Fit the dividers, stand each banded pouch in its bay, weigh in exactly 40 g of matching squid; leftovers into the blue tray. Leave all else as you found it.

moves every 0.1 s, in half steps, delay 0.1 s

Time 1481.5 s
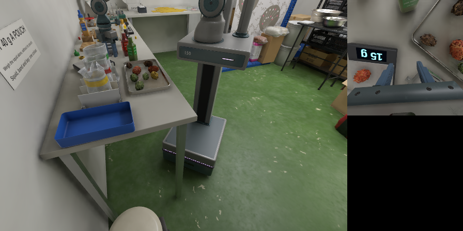C541 R418585471500600500586500448054e473462487

R599508477500540500500
R597508478499540498500
R597506478499540498500
R597508478499542498500
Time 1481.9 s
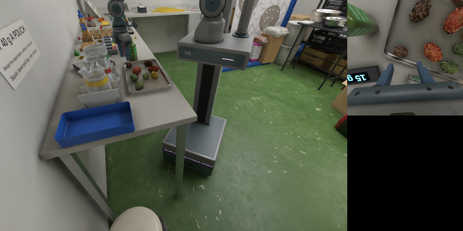C541 R438587466500600500567500426054e480453479

R599508477500542500500
R599508477500540500500
R599508477500540500500
R597508478499540498500
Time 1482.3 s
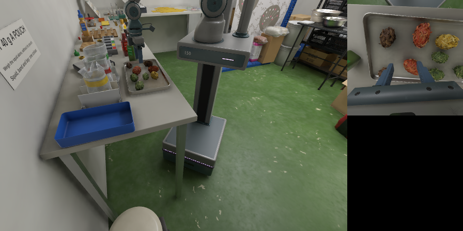C541 R458588462499600500543501410054e486447470

R588506482499536498500
R572506484499530498500
R544504490500518500500
hold
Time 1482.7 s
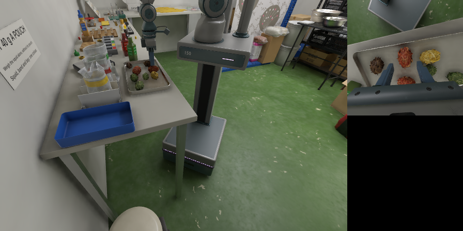C541 R475589458500600500520500402054e490444462

hold
hold
hold
R497524503500504500500
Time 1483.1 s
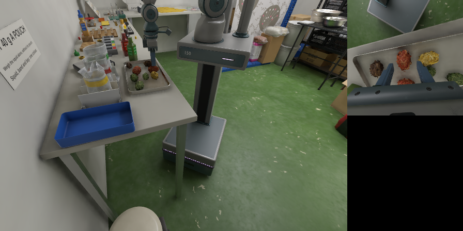C541 R475589458500600500519500402054e490444461

R494550507500508500500
R496564506499508498500
R499556503
R503534501
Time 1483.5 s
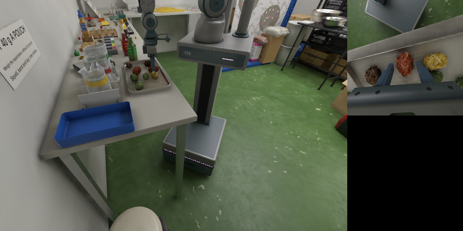C541 R475599459500600500515500401054e482451460

hold
R500502500
R500500500500500500480
hold
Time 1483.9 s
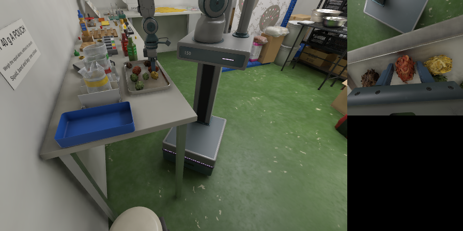C541 R475602459500600500515500401054e478455459

hold
R500498500500500500495
hold
hold
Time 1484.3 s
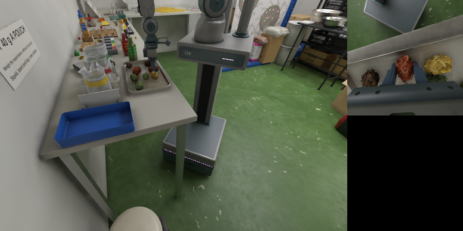C541 R475602459500600500515500401036e478455459

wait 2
R500468500
R494436501
R466422506
R433434511500502500500
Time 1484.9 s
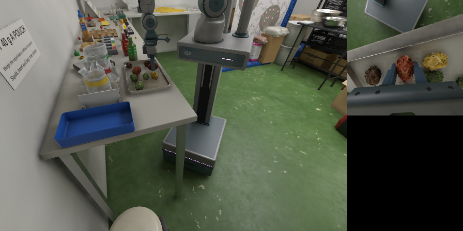C541 R474596459500600500514500401036e483449460

R403450518500504500500
R393464520500506500500
R390472522500506500500
R390474522e479518527
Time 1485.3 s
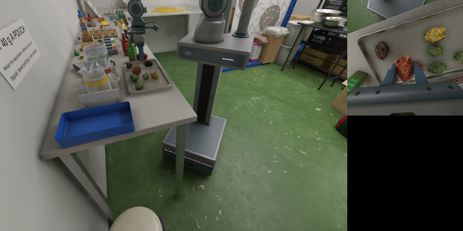C541 R457585462500600500512500401036e489444468

R390474522501504502500e475522524
R390474522501506502500
R389478520
R389486520500504500500
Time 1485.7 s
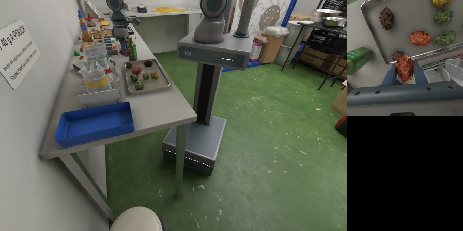C541 R435579466500600500509500400036e484449472

R389496520500506500500
R390506517501506502500
R389512505501506502500
R388516487
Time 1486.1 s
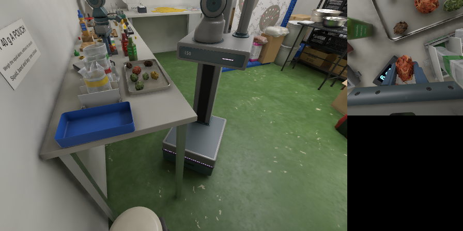C541 R415578470501600500506500400036e474458474

R391516471501504502500
R396516460501504502500
R411512460501504502500
R432510468499504503500
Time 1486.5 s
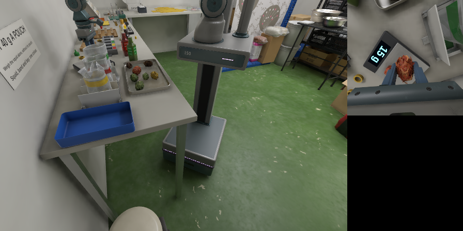C541 R390581465501600500502500400036e463475470

R462504482
hold
R497498499500500500500
hold
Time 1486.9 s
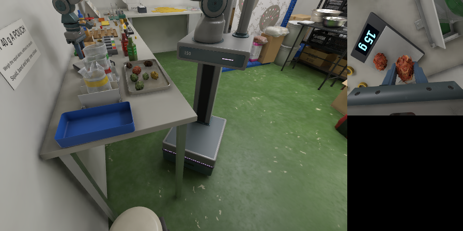C541 R380583461500600500500500400036e458484468

hold
R501522502
R499546503
R497560503
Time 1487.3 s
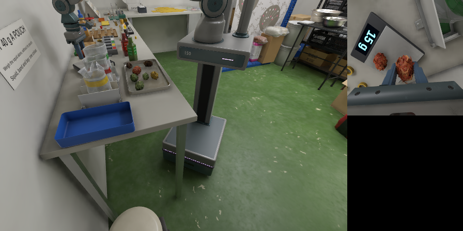C541 R380584461500600500500500400036e458485468

R496552502500500500536
R501530502
R501512502
hold
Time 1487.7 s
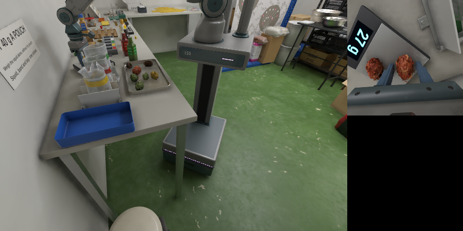C541 R380594462501600500500500400066e455492468

R500500500501494502500
R500498500501456502500
R500498500500416500500e499502529
R501500502499394498500
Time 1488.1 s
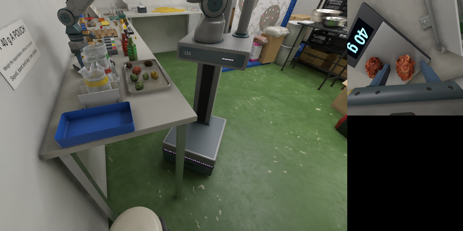C541 R380594462500600500511500401072e456491468

R499500503500390500500
R500500500500388500500
R502500499500388500500
R501500502500390500500
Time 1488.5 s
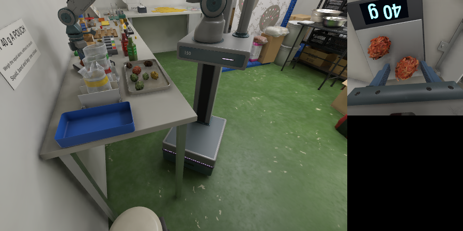C541 R380594462500600500577500436072e455492475

R501500502502396499500
R500500500502432499500
R500500500500472500500
hold
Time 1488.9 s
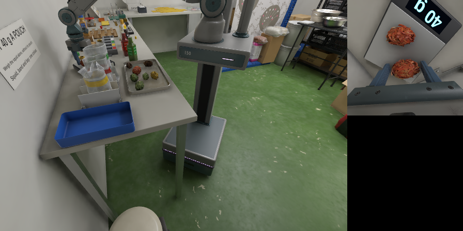C541 R380594462500600500600500499072e455494478

hold
R499500498500502500483
hold
R500500500500500500500
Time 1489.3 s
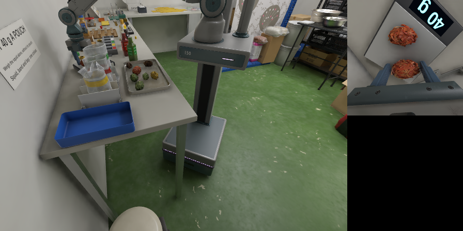C541 R380594462500600500600500500058e455494479

hold
hold
hold
R501468497
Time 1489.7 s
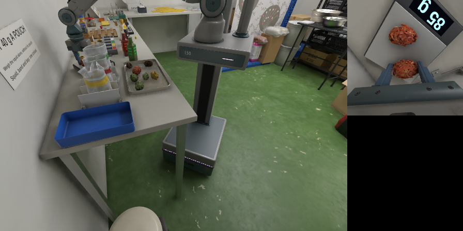C541 R380594462500600500600500500057e455494479

R502436495
R510406483500496500500
R520400472500490500500e528432499
R529398457500486500500e532428497
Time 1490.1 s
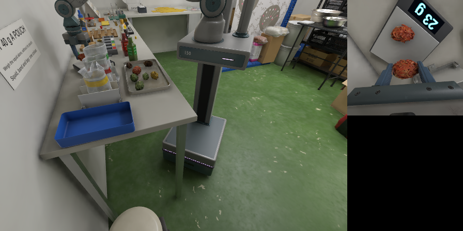C541 R381584461500600500600500501057e458487478

R536404452500484500500
R538406447500482500500
R540410441500480500500
R545424433499478498500
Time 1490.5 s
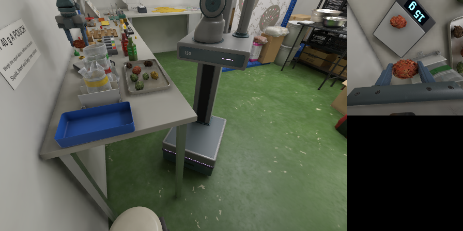C541 R387564451499600500599501512057e465472477

R554444422499474498500
R559466414500470500500
R563482409500468500500
R566492406500468500500
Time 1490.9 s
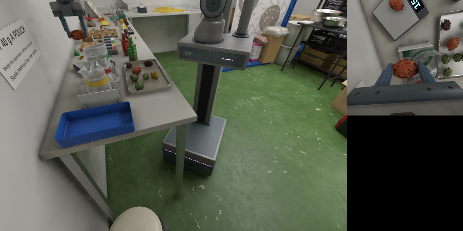C541 R398552436499600500595501530057e472461472

R564498407501470497500
R564500405500470500500
R564504405500468500500
R566502406500468500500e508494468
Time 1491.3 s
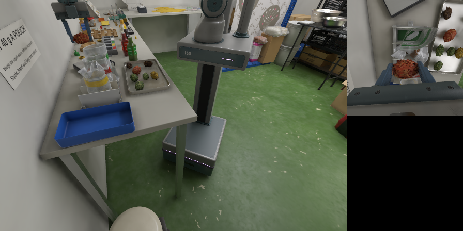C541 R411551417500600500587500550057e476457465

R563504409499470498500
R555504422499474498500
R543506438500478500500
R524504466500488500500
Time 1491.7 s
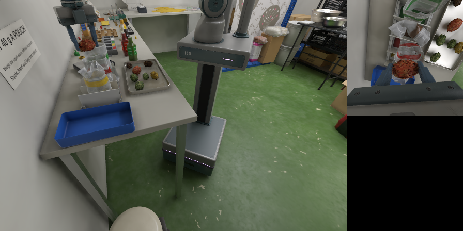C541 R424551399500600500574500567057e477456458

R510502487
hold
hold
R495508518500512500500
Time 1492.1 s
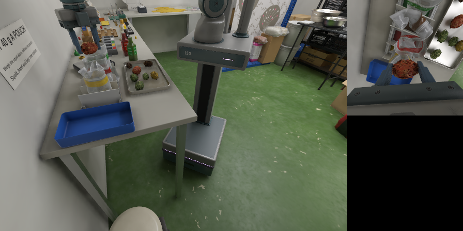C541 R427552395500600500570500571057e478456456

R490518537500524500500
R486526548500530500500
R488528542500526500500
R493534525500516500500
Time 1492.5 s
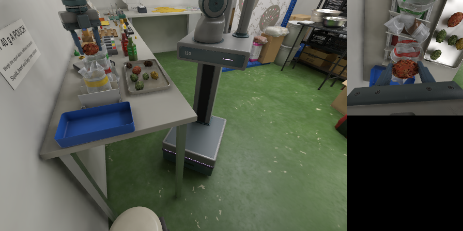C541 R425555400500600500579500561057e478455458

R498538510
R501540502500502500500
R500538500
R500524500
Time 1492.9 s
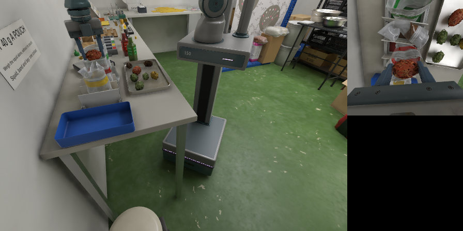C541 R424563404500600500584500555057e476458458

hold
hold
hold
hold
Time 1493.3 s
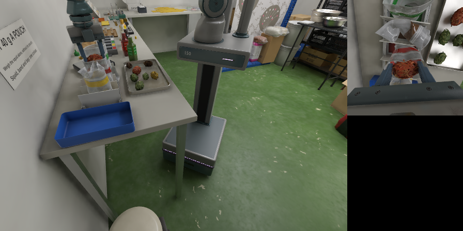C541 R424566404500600500584500555057e475459457

hold
hold
hold
hold
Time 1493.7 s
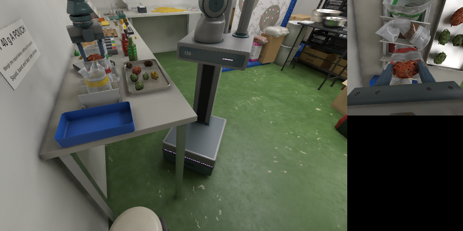C541 R424566404500600500584500555057e475459457

hold
hold
hold
hold
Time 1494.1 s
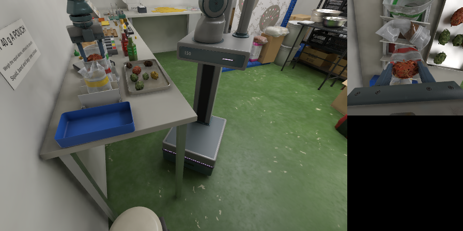C541 R424566404500600500584500555057e475459457

hold
hold
hold
hold
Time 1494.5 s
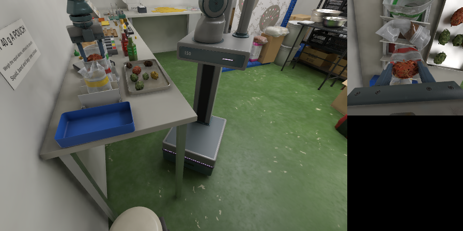C541 R424566404500600500584500555057e475459457

hold
hold
hold
hold
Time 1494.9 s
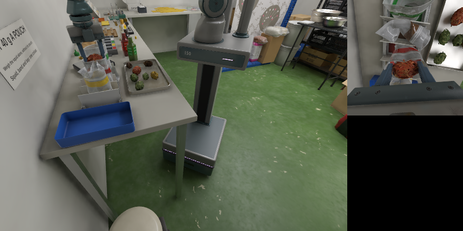C541 R424566404500600500584500555057e475459457

hold
hold
hold
hold
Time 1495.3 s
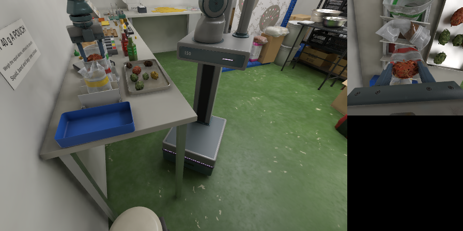C541 R424566404500600500584500555057e475459457

hold
hold
hold
hold
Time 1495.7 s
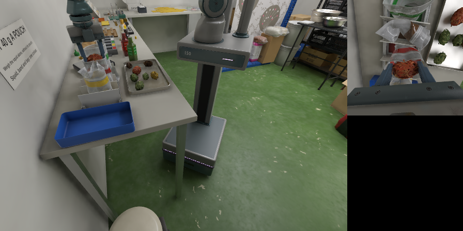C541 R424566404500600500584500555057e475459457

hold
hold
hold
hold
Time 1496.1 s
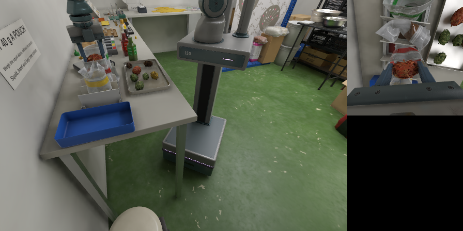C541 R424566404500600500584500555057e475459457

hold
hold
hold
hold
